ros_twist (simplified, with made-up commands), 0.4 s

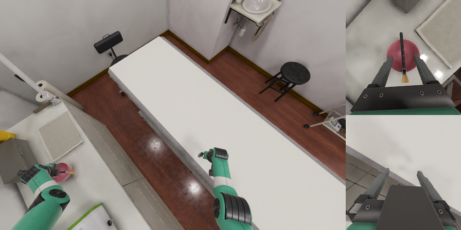R 359 -169 50, 0 0 -100, 0 -100 0, 80. L 14 645 92, -13 38 -92, 94 35 1, 59. Base. Camera 253 17 911, 34 11 -93, 31 -95 0

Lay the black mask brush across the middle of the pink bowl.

right_twist: {linear: {x: 0.000, y: 0.000, z: 0.000}, angular: {x: 0.00, y: 0.00, z: 0.00}}
right_gripper: {position: 0.080}
left_twist: {linear: {x: 0.031, y: -0.073, z: 0.085}, angular: {x: 0.38, y: -0.07, z: 0.00}}
left_gripper: {position: 0.080}
cmd_vel: {linear: {x: 0.000, y: 0.000}, angular: {z: 0.000}}
